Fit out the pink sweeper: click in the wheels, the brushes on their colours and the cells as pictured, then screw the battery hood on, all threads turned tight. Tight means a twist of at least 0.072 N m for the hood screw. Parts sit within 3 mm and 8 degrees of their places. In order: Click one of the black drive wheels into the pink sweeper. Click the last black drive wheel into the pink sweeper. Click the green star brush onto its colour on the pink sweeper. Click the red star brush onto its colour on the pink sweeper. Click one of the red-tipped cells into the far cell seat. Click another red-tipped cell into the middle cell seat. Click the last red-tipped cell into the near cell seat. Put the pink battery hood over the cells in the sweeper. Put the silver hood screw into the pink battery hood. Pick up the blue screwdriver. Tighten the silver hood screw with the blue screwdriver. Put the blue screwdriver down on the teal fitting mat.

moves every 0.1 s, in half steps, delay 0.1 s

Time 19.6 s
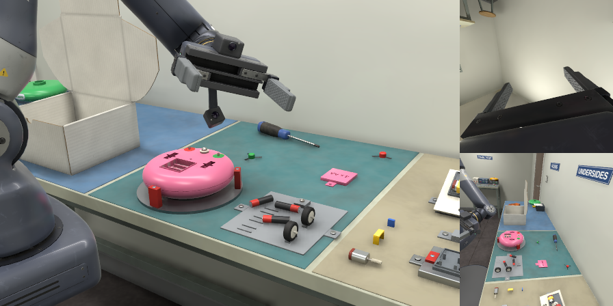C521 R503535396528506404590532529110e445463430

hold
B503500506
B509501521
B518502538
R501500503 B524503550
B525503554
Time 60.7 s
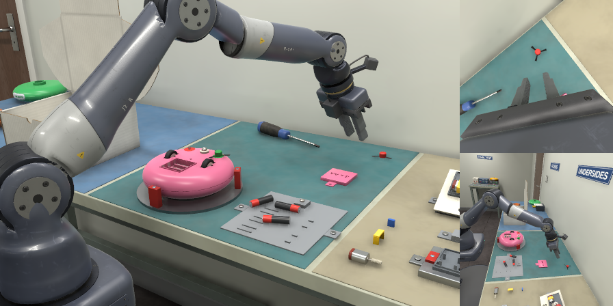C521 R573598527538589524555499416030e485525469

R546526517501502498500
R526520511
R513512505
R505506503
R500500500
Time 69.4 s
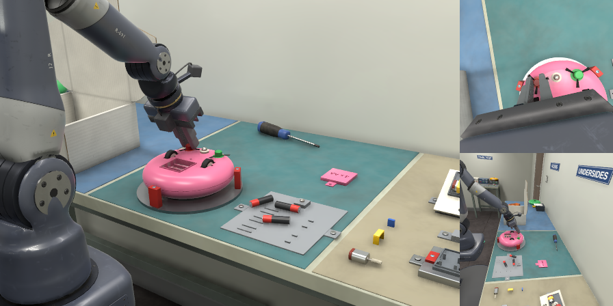C521 R475595515525588540585499448014e428485440

hold
hold
hold
R501494498
R507476492
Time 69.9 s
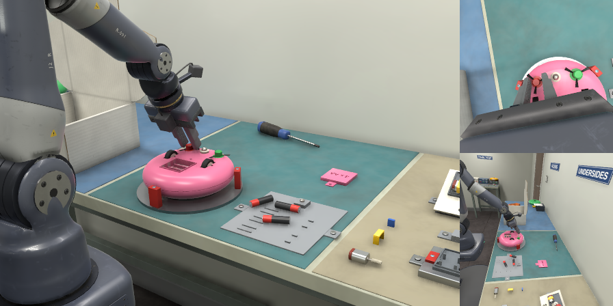C521 R475595515524589540585500448024e428485439

R517462482501506503500
R532464465501526514500
R543472453501546526537
R546484453501556531500
R542494455499560530500
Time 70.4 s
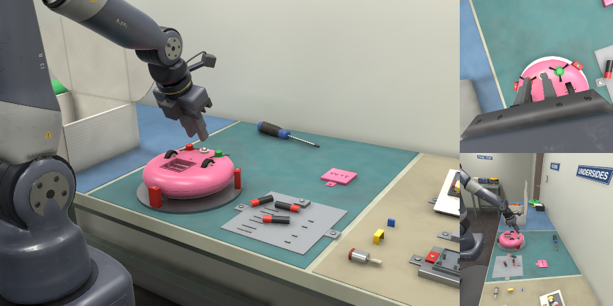C521 R481587508522591536574508433025e426484434

R538502457499562530500
R537504459498564527500
R536506461497562526500
R535508463496562523500
R534510464495564520500
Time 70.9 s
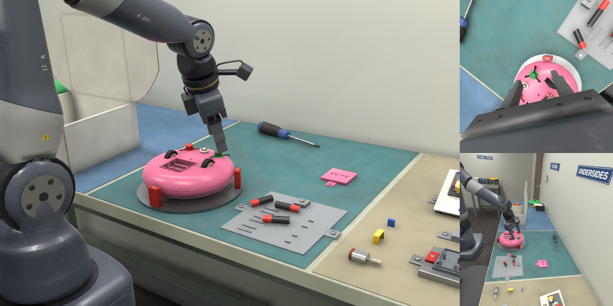C521 R492588496514596523515521403061e432485436

R532512465495564520500
R534514464493564519500
R534516462493564517500
R534518462491566516500
R535522463490564513500
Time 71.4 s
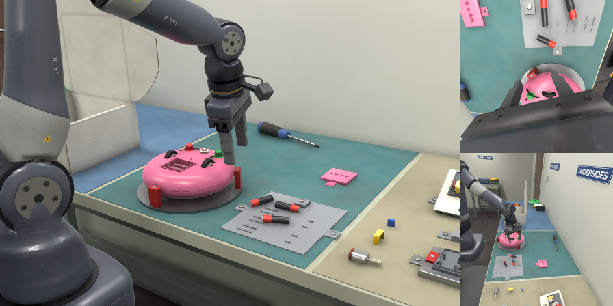C521 R500591487508599513459515410061e438487439

R535528463489562512500
R534530462490558510500
R529532466492546507500
R522534474494532503500
R514530483497518501500
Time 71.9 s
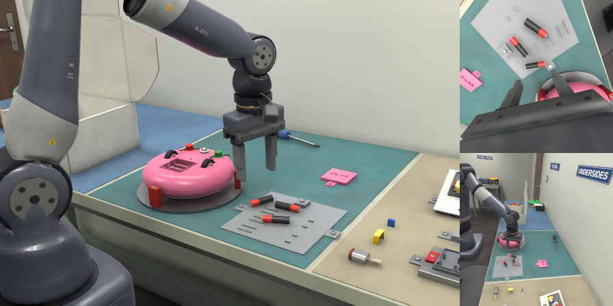C521 R510599476500600500415501447061e451491444

R507522492
R502512497
hold
hold
hold
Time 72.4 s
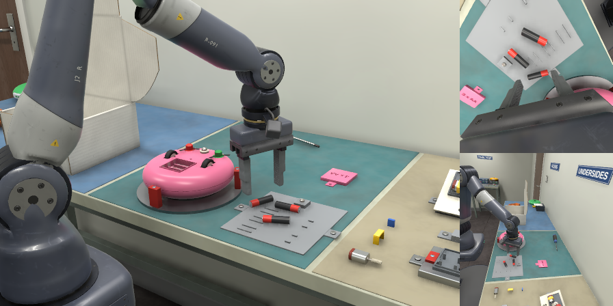C521 R511603475500600500413500451061e454492444

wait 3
R497510501
R495522501
R493528500
R495528501
R497520501
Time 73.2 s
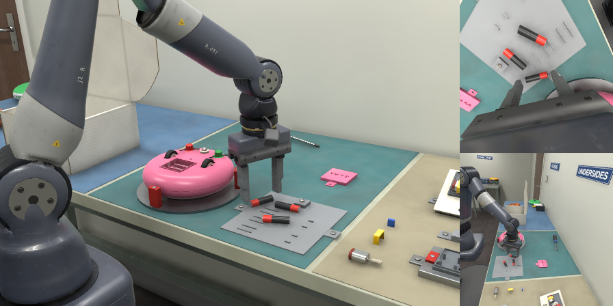C521 R510609475500600500413500451061e456493446

R498514499
hold
hold
R500498500500500500460
R500500500500500500460
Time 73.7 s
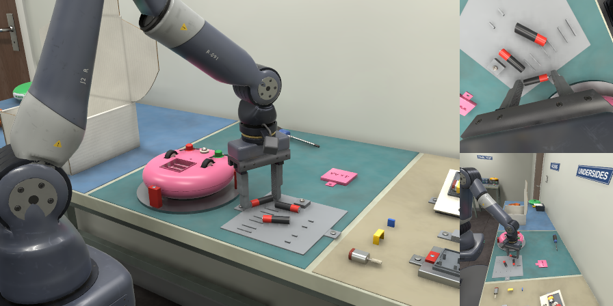C521 R510611475500600500413500451060e457494447

R500500500500500500460
R498500499500500500460
R498500499500500500490
R498500499500500500490
R500500500500500500490
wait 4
R498474499500498500500
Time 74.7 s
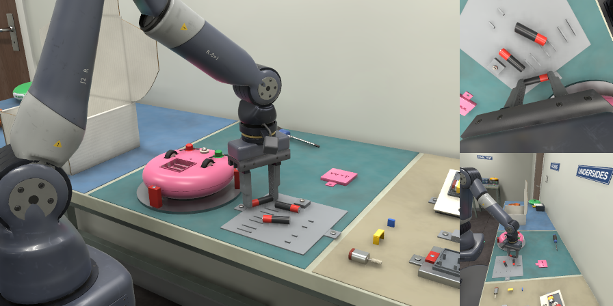C521 R510611475500600500413500451049e457494447

R495450501500494500500
R485434505503472495500
R478430510506446490500
R471436514507432488500
R468448516504430489500
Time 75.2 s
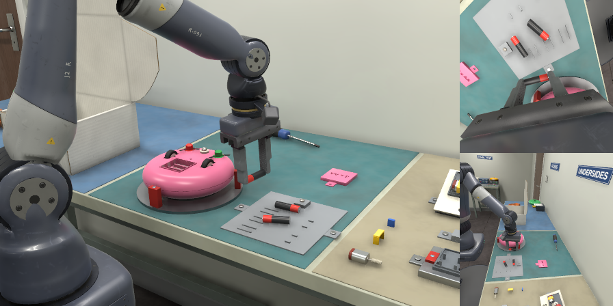C521 R506595477506600504435507424049e443488440

R465460517502430489500
R459466518499428490500
R458472520496428491500
R456480521494430494500
R455484522493430496500
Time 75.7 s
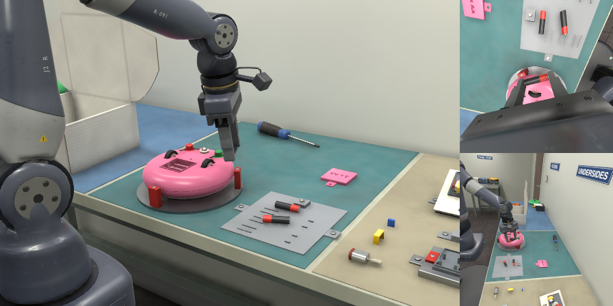C521 R495586483510599508497508400049e432485435

R452488523490428497500
R450494522489428498500
R451500525489430503500
R448506526490430506500
R448512526489434507500
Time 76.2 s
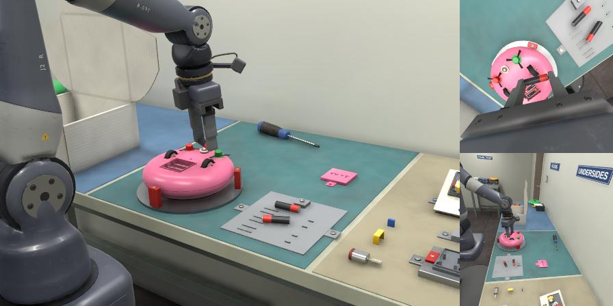C521 R482585490506600504560500420049e428485435

R450522522491446508500
R458528520493458508500
R474528513497478505500
R487524506
R495514501
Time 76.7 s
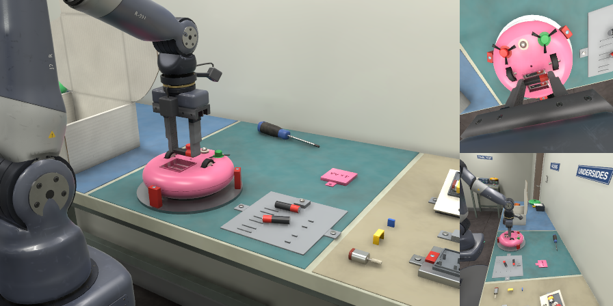C521 R473592494500600499582500443049e431486440

hold
R501500498
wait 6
R500502500
R499506502501498498500
R497508501
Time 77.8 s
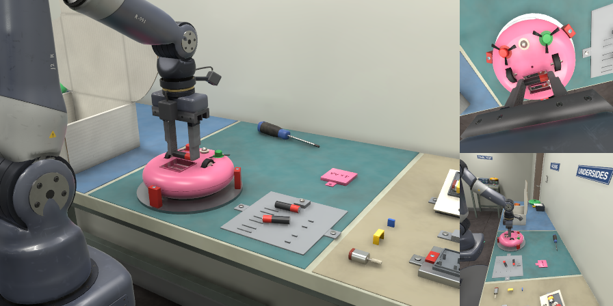C521 R473593494500600499582500442049e431486440

R498508499
R500508500
R500510500
R501510498
R501510498
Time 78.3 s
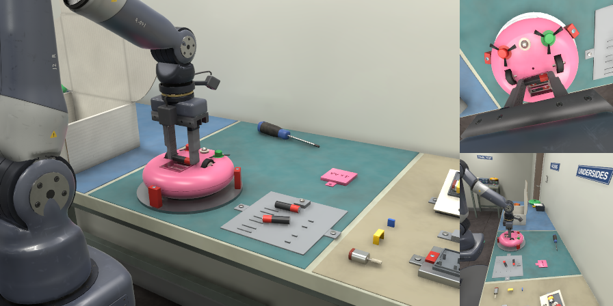C521 R472596494500600500582499443049e432486442

R500500500
hold
hold
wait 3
R499500497500500500510
R499500497500500500506
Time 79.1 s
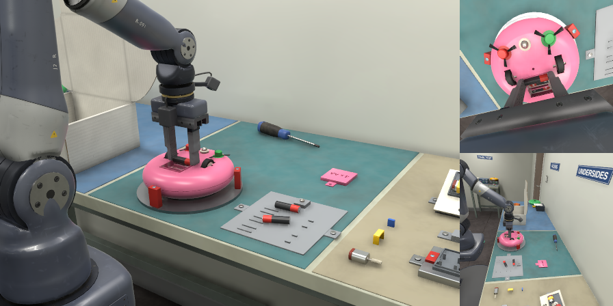C521 R472596495500600500582500443049e432486442

R501500498
hold
R500498500
R500494500
R501488498502502501500
R501488498
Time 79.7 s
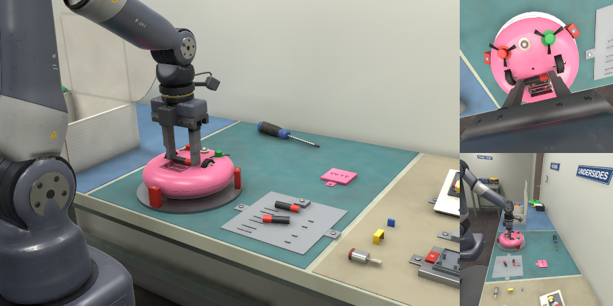C521 R472596494500600500582499443055e432486442

R501490498
R501492498
hold
hold
R501500498500500500467
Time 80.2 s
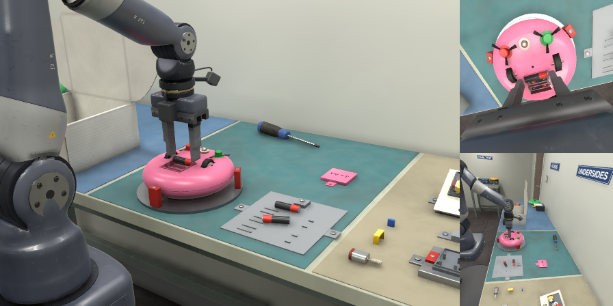C521 R472593494500600501582500442055e431486440

hold
hold
hold
hold
R500498500
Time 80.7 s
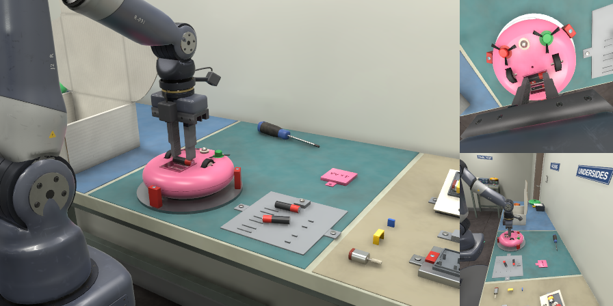C521 R472593494500600500582500442022e431486440

hold
R500504500
R498510499
R499512497
R501510498
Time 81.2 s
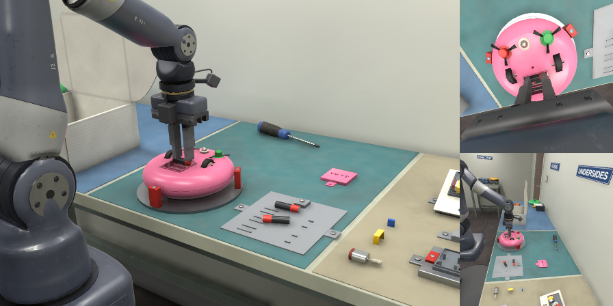C521 R472594494500600501582500442022e431486440

R501514498
R501518498
R501520498
R499520497
R499524497499500502500
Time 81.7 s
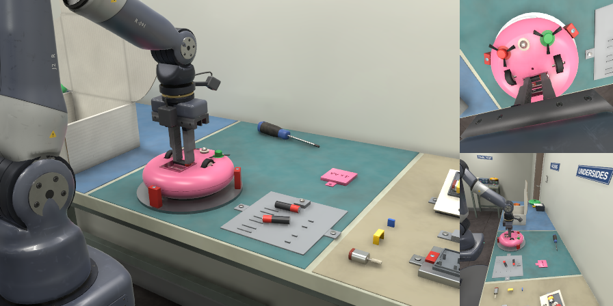C521 R472596494501600501582500442022e432486441

R499528497
R501500498499500502500
hold
hold
R500500500
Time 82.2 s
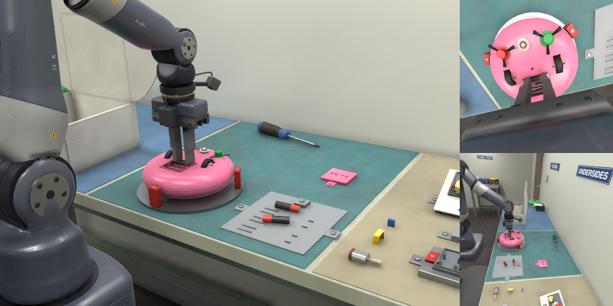C521 R473596494500600500582500442022e432486441

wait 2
R504482493
R513464485
R538458466507494492500
R561466447511488485539
R571478433513484482500
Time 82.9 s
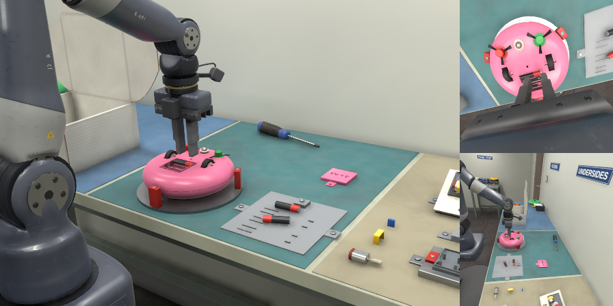C521 R476590491502600502583499444022e429485437

R578492429514480480500
R578506429512476484500
R578514429507476488500
R577520431506476494500
R576528433503476502500
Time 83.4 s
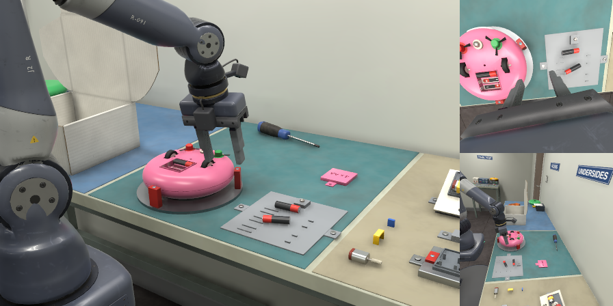C521 R498589470514598516592493462061e429485431

R573534438500478507500
R567538444499482509500
R552540458498488508500
R537540473499492506500
R521534484498496503500
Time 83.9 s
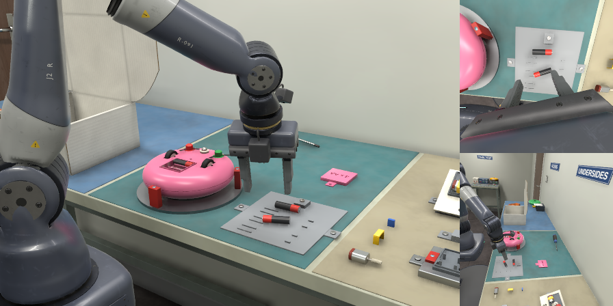C521 R515599456504598519597500478061e450489433

R508524493
R503512499
hold
hold
hold
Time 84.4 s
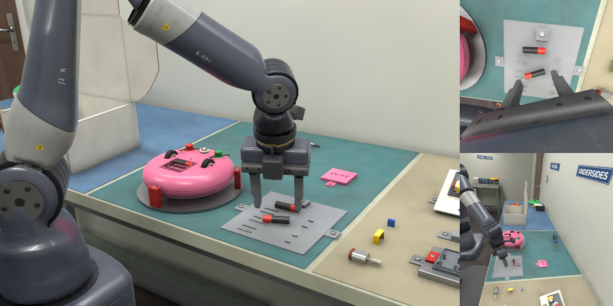C521 R517603455503598518598501479061e453490433

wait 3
R498510503
R496522507500498500500
R495530509
R497528505501500498500
R498522503
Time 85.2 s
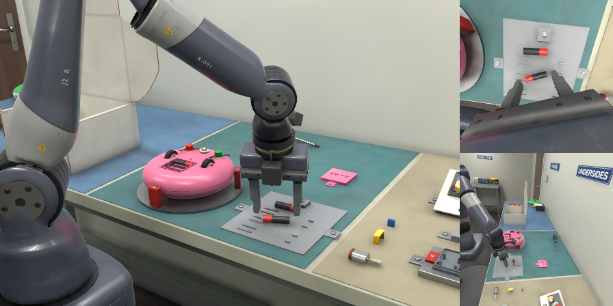C521 R516608457503598518598501479061e456491434

R499514502
R499506502
hold
hold
R500500500500500500460
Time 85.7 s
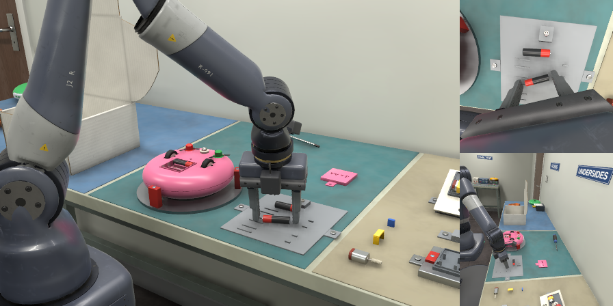C521 R516611457504598518598500479061e457492435

R500500500500500500460
R500498500500500500460
R498498499500500500460
R498498499500498500490
R500500500500500500490
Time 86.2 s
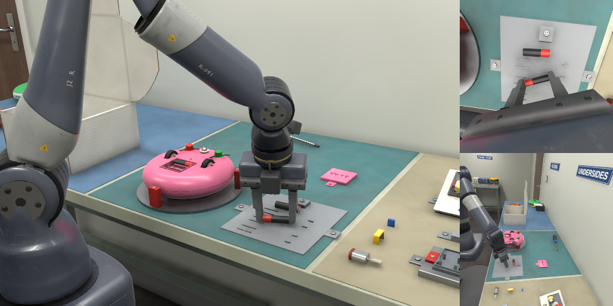C521 R516611457504598518598500480049e457492435

R500500500500500500490
hold
hold
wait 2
R497478501
R492454507500502500500
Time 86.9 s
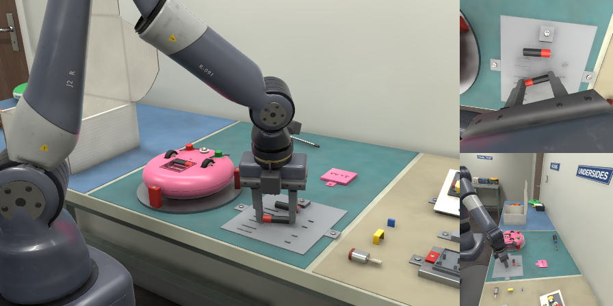C521 R516609457504598518598500480049e456491434

R476436518497506501500
R457428531495512504500
R440432544494516506500
R429446551493520505500
R420458558490522506500
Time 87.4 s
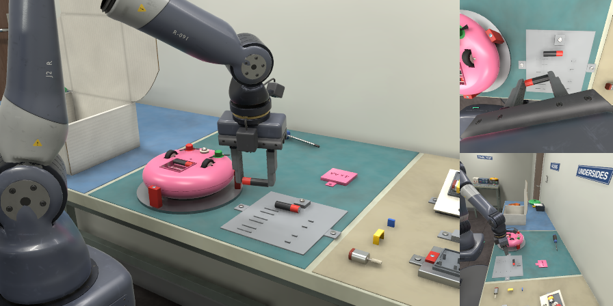C521 R503592467503599513595501468049e438486434

R418468559490524506500
R417478560492524507500
R416486562492524507500
R419498560493520505500
R424506555494518503500
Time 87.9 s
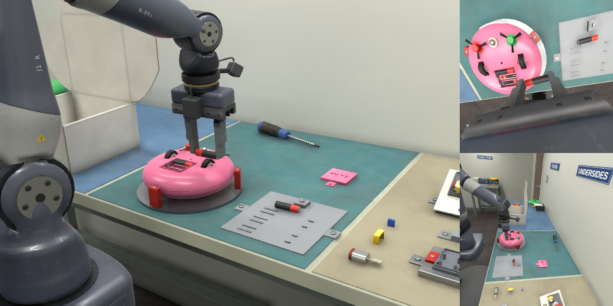C521 R483587481501600504586501449049e428485433

R436516546495514501500
R451522537496508502500
R471524522
R488522509
R495514501
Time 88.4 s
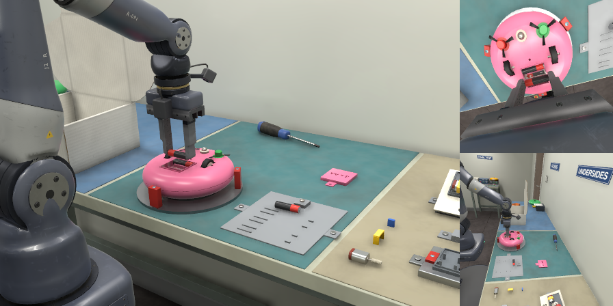C521 R470592491500600500582500442049e429485437

hold
hold
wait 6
R500500500500502500500
R500504500
R503508499
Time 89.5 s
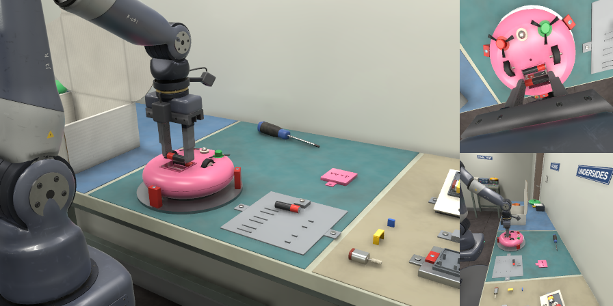C521 R470593491500600500581500442049e429485437

R501512498
R500512500
R500512500
R501510498
R499510497
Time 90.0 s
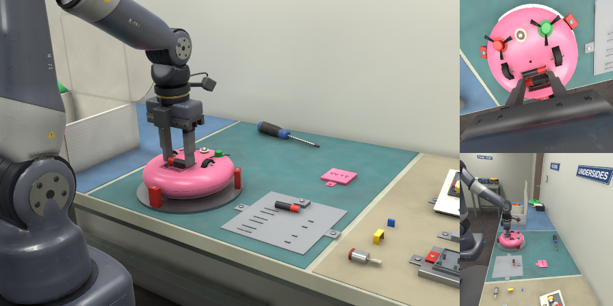C521 R470596491500600500581500442049e430485439

R501500498
hold
hold
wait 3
R501500498500500500510
R501500498500500500506
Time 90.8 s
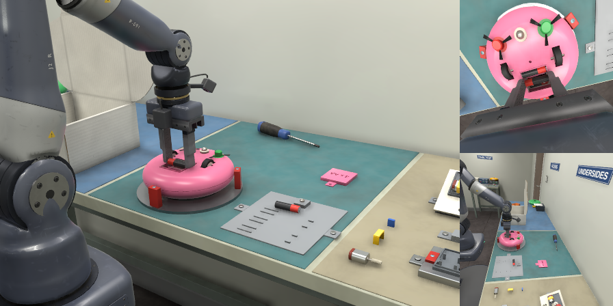C521 R470596491500600500581500442049e430485439

hold
hold
R500498500
R500494500
R500490500
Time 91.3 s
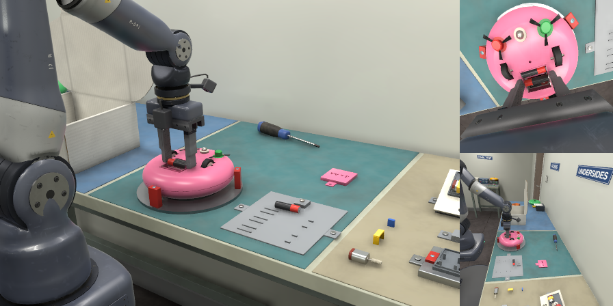C521 R470596491500600500581500442055e430485439

R499488497
R499488497
R498492496
R498496496
R499498497
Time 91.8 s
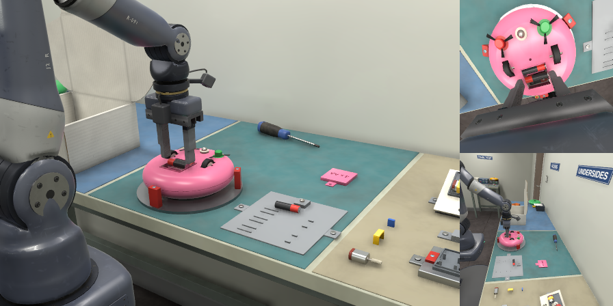C521 R470593491500600500581500442055e429485437

hold
R501500498500498500467
hold
hold
hold
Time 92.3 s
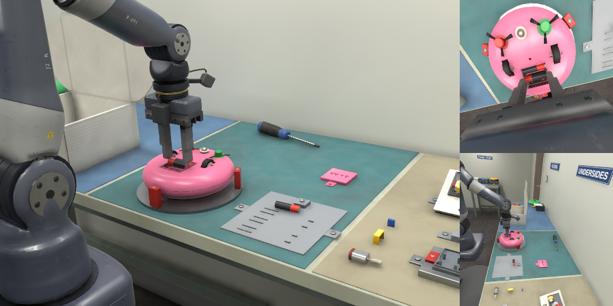C521 R470593491500600500582500443034e429485437

hold
hold
hold
R500504500
R500508500
R500510500
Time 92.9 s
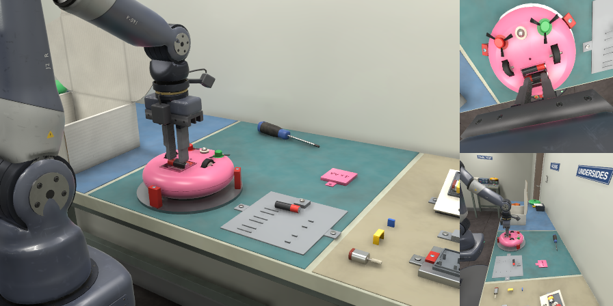C521 R470594491500600500582500442022e429485437

R501512498
R501514498
R501518498
R501520498
R501518498
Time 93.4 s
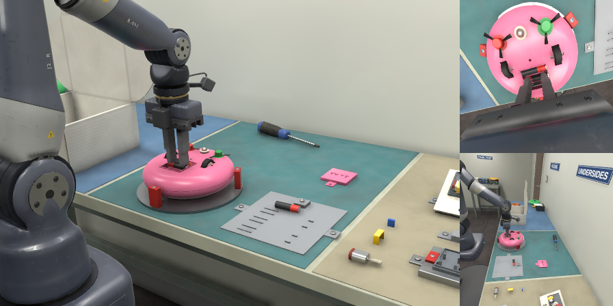C521 R470596491500600500582500442022e430485439

R499524497
R499528497
R500500500
hold
hold
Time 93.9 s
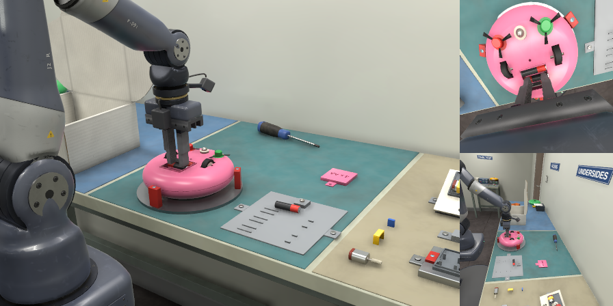C521 R470595491501600500582500442022e430485439

R501500498
hold
hold
R509480492
R525460484
R555456469508500491500
